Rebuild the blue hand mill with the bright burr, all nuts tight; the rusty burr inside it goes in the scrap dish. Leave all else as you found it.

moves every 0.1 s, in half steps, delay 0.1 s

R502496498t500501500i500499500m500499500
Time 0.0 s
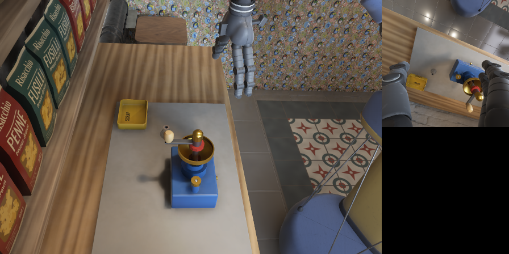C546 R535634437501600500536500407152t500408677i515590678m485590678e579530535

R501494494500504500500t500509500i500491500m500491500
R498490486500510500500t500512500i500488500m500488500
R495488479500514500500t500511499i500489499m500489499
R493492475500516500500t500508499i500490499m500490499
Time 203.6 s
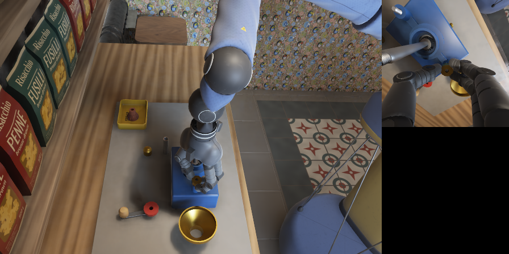C546 R515677375500600500572500431015t500481676i515517677m485520678e543565476

R502496498500562500500t500504499i500497499m500496499
R500496498500518500500t500499500i500500499m500501500e505484495
R500498498500466502500t500498500i500501500m500502500e514462486
R498496498500424502500t500497500i500502500m500503500
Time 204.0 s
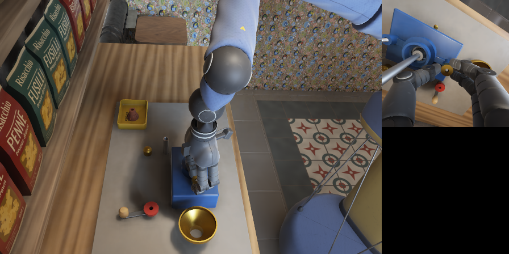C546 R515677375500600500551500414019t500479676i515519677m485522678e544563475

R498496498500402502500t500497500i500503500m500503500e512470487
R500498498500398500500t500498499
R502496498502402500500i500501499m500500499
R502498496500406502500
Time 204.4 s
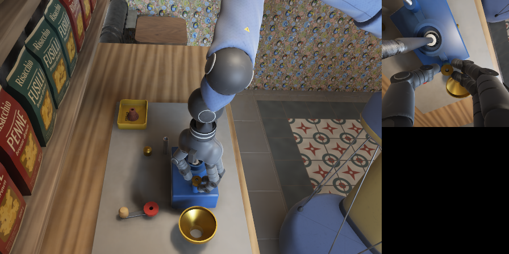C546 R514677374500600500592499460024t500476676i515522677m485524678e546558474

R502496496500408502500t500499500i500502500m500499500
R502496498500404502500t500498501i500503501m500501501
R504498499502400500500t500503501i500498501m500497501
R504498497500398500500t500503501m500496500
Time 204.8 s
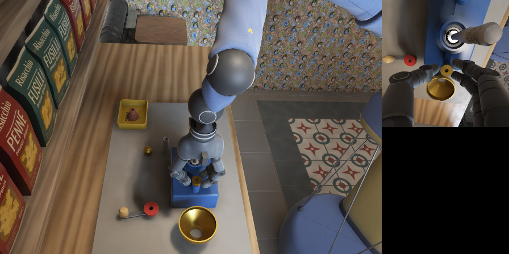C546 R514677374500600500596500528026t500475676i515523677m485524678e548554472

R504496497500408500500t500504500i500496500m500495500
R502496498500444502500t500505498i500497499m500496499
R502496498500488502500t500519492i500487495m500486495
R502498500500542500500t500531484i500478490m500476489
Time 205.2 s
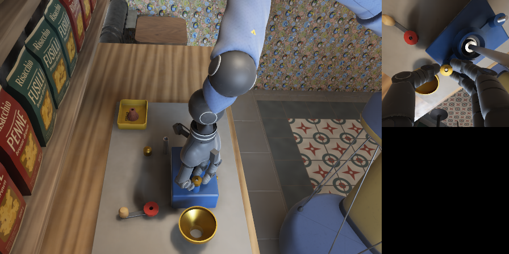C546 R514677373500600500570500572019t500478676i515519677m485520678e550549469

R502496502500582500500t500530484i500479490m500476489e487528510
R502496502500600500500t500529485i500480491m500477490
R504496502500602500500t500528486i500481492e484534512
R504496502500602500500t500529486i500480492m500476490
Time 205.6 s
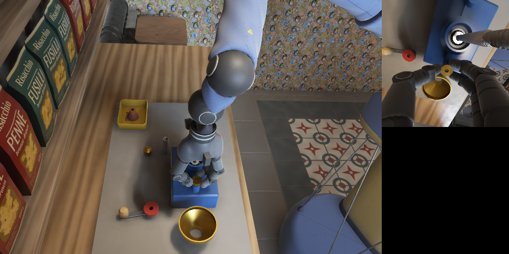C546 R514677374500600500599500514014t500481675i515516676m485519677e547555472

R504496502500602500500e487532510
R504494500500602500500
R504496500500602500500
R504496500500602500500t500526487i500482493m500477490e487534506
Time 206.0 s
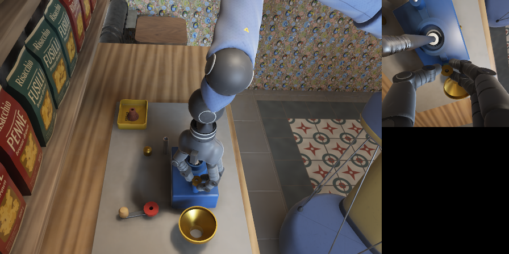C546 R515677374500600500588500452014t500481675i515516676m485519677e545560474

R504496500500602500500t500524489i500484494m500478491
R502496500500578500500t500512495i500492497m500489496e494516501
R502496500500538500500t500499500i500500499m500499500e500498496
R500496498500486500500t500498500i500501500m500501500e512468485
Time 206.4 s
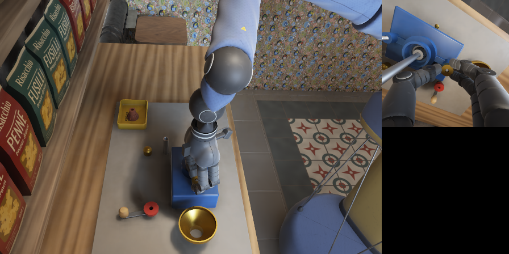C546 R515677375500600500543500410015t500481675i515517677m485520678e543565476

R498496498500438500500t500497500i500502500m500502500
R500496498500410502500t500498500i500502500m500503500e512468483
R500498498502406502500
R502498498500408502500e503490488
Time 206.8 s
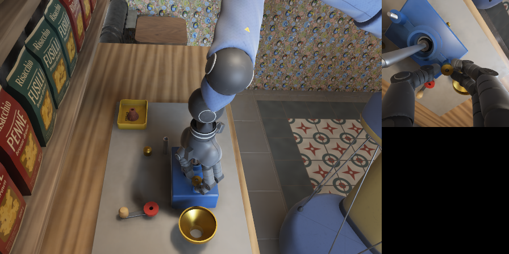C546 R514677374500600500583500444022t500477675i515521677m485523678e546557473

R502496496500406500500i500500499
R502496498500402500500
R502496496500398502500
R504498497500398502500t500500501i500501502m500498500e512474481
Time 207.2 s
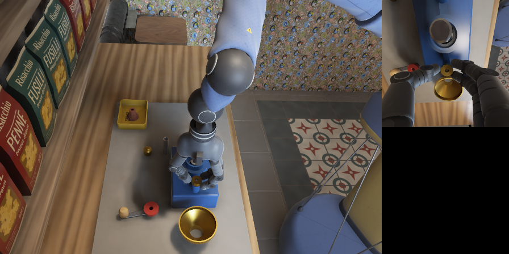C546 R514677374500600500599500511022t500477676i515521676m485524678e548553472

R504498497502396500500t500502501i500499502m500495500
R504496497502398500500t500503501
R502496496500428500500t500502499i500500499m500499499e510480487
R502496500500468502500t500514494i500491496m500490496
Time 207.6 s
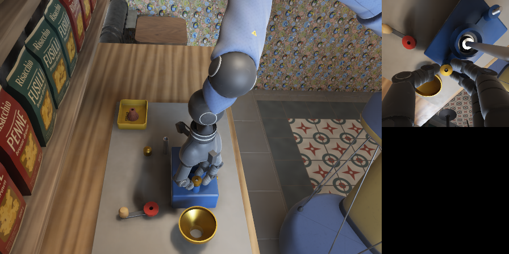C546 R514677374500600500574500567020t500478677i515520678m485520678e551548468

R502498500t500525488i500482493m500481492
Rt500523489i500484494m500482493
R504496500500504500500t500529485i500481492m500478490
R504496499498536500500t500531483i500480491m500475489
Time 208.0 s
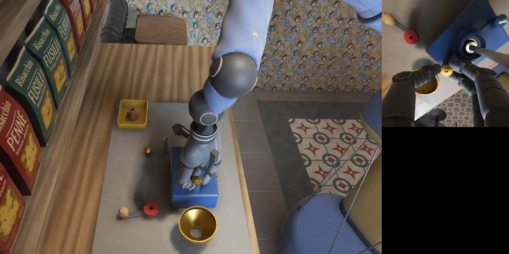C546 R514678373500600500569500573015t500480675i515516676m485519677e551546467

R502496498498576500500m500476489
R502496498500600500500t500530484i500481492e482538512
R504496500500606500500t500531484m500475489
R504494499500604500500t500531483i500480491e484534512
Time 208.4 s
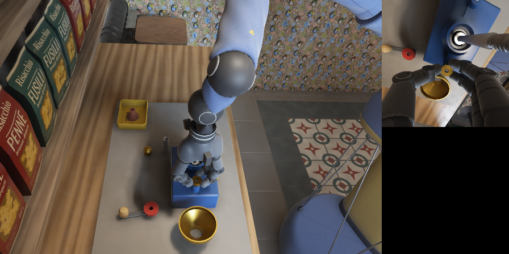C546 R514678374500600500596500527014t500481675i515516676m485519677e549551470

R504496499500604500500
R504496499500602500500e485534510
R502494498500602500500
R502494498500602500500e487534510
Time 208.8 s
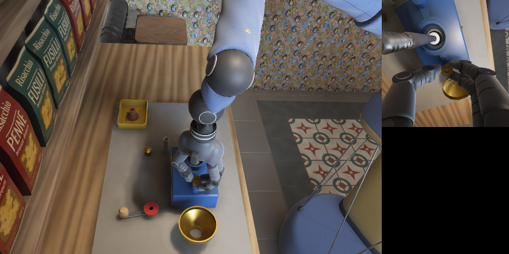C546 R515678374500600500589500455014t500481675i515516676m485519677e546557473

R504496499500604500500
R502494498500584500500t500518492i500489495m500485494e493520505
R502494498500546500500t500502500i500499500m500498500e500500498
R500494496500496502500t500499500i500501500m500501500
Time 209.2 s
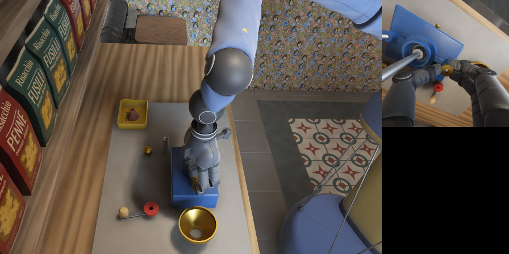C546 R515678375500600500545500411014t500481675i515516676m485519677e544563475

R499496496500446502500t500498500i500502500m500502500e507480489
R499496496500412500500t500499499m500502500
R500496498500398500500m500502500e512470483
R502498498500396500500i500499499
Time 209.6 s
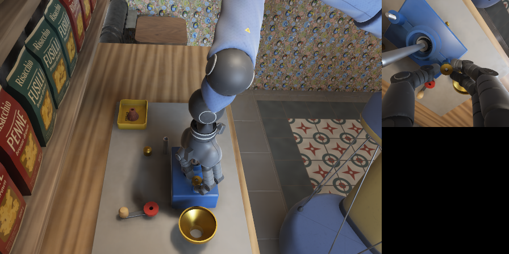C546 R515677374500600500577500436021t500477675i515520676m485521677e546558473

R500496498500398502500
R502498496500398502500e512474481
R502496496500398502500
R502496496500398502500t500500502i500504502m500498501
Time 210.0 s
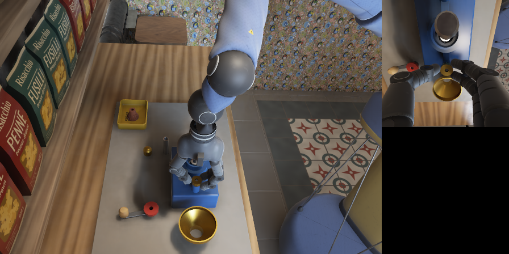C546 R514678374500600500600500505021t500478675i515520676m485522677e549552470

R502496496500396500500t500497502m500497501e515472478
R504498499502400500500m500500501
R504496497500436502500t500515495i500488497m500489496
R504496499500482502500t500532485i500475491m500477490
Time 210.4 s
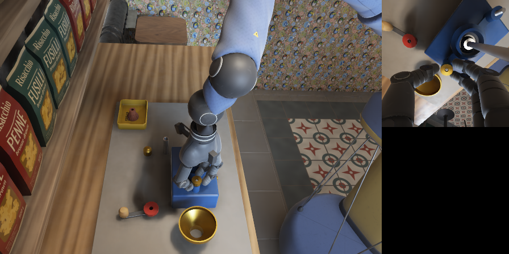C546 R515677373500600500570500571019t500478676i515522677m485520678e553544466

R500498502500538500500t500540476i500467485m500468484e475544519
R500498502500580500500t500535479i500472487m500474487
R500496504498600500500t500531483i500474489m500478490
R501496504500602500500t500529485i500476490m500479491
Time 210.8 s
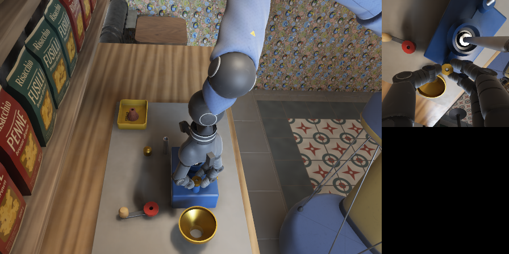C546 R514678373500600500590500543013t500482675i515519677m485516676e549550469

R503496504500600500500t500528486m500480492
R504496502500594500500e491522505
R504496502500594500500t500527487i500477491m500481492e496512503
R506496503500598500500i500478491
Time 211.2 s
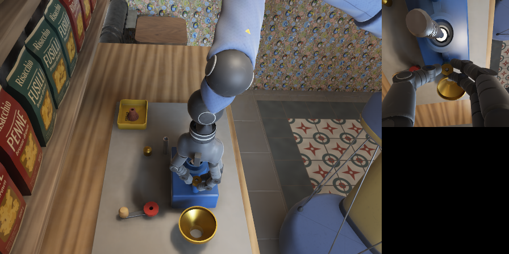C546 R514678374500600500597500475014t500481675i515519677m485516676e546557472

R506498503500602500500t500526488i500479492m500482493e487530508
R506498503500602500500t500525488i500480492m500483493
R506496501500590500500t500516493i500486495m500489496e489526505
R506496501500554500500t500504499i500497499m500497499e496510498
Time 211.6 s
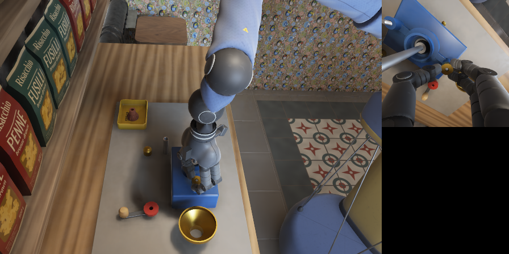C546 R514678374500600499556500417014t500481675i515519677m485516677e545561475

R506498499500508500500t500499500i500501500m500501500e503492490
R504498499502454500500t500498500i500502500m500502500e508480487
R502498498502416500500t500497500i500503500m500503500
R502498498502400500500e510476485
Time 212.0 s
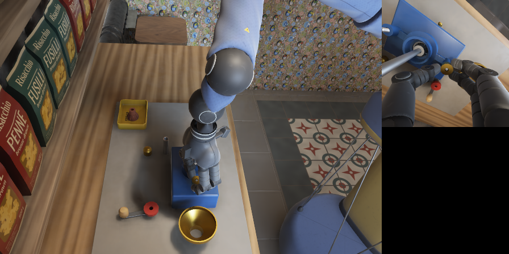C546 R514678374500600500562500421019t500478676i515522677m485519677e545559474

R502498498500396500500
R502496496500396500500m500500499e514470484
R502498496500398500500
R502496496500396502500
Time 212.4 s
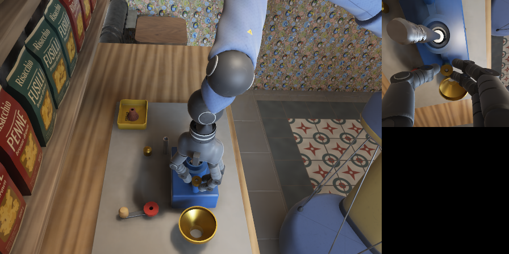C546 R514678374500600500599500484023t500477676i515523677m485521677e548553471

R502496496500394502500t500501501i500498501m500500502e515470480
R504496499500394502500t500503501i500496501m500504502
R504496497500398500500
R504498499500432500500t500513495i500490496m500489496e510482483
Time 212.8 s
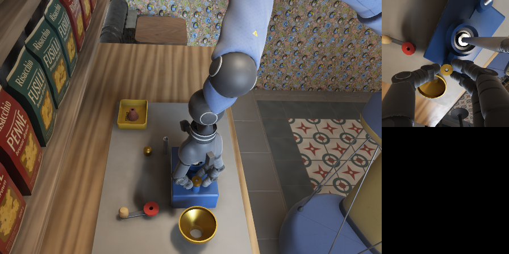C546 R515678373500600500583500556022t500478677i515521678m485523678e551546467

R502496498500476500500t500528486i500480491m500476491
R502496498500534500500t500533482i500474488m500473489e478542517
R502496500500580500500t500528486i500479491m500480492
R502496502500602500500t500523489i500482493m500484494
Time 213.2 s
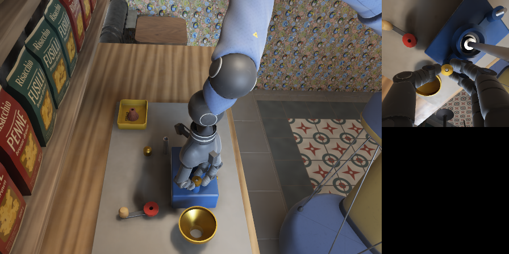C546 R514678373501600500586500551014t500481675i515518677m485518677e550549469

R502496502500604500500t500522490
R504496502500600500500t500524489i500481493m500483494e484536514
R504496502500594500500t500523489i500482493
R504496500500592500500t500523490e494516503
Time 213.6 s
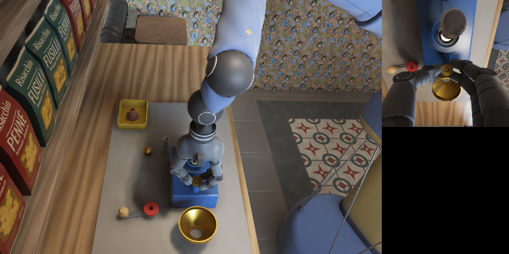C546 R514678374500600500599500490015t500481676i515518677m485518677e547555472

R504496500500596500500t500522490i500483493m500485494
R504496500500600500500t500520491i500484494e489524505
R504496500500602500500i500485495m500486495
R504496500500590500500t500513495i500490497m500491497
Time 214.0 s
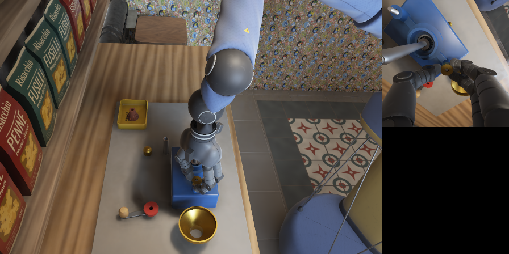C546 R515678374500600500563500422015t500481676i515519677m485518677e545560474

R504496500500554500500t500503499i500497499m500498499
R504496499500506500500t500499500i500501500m500501500
R502496498502454500500t500498500i500502500m500502500e505486489
R500496498502416500500t500497500i500503500m500503500
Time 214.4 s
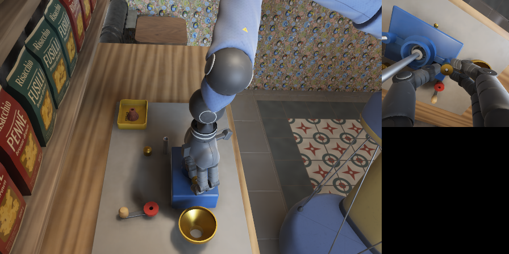C546 R515678374500600499549500413019t500479676i515520678m485520677e544563475

R500496496500400500500e510472483
R502498496500398500500i500502499
R502498498500398502500t500499500m500501500
R500498498500398502500t500498500i500502500m500502500e512474483
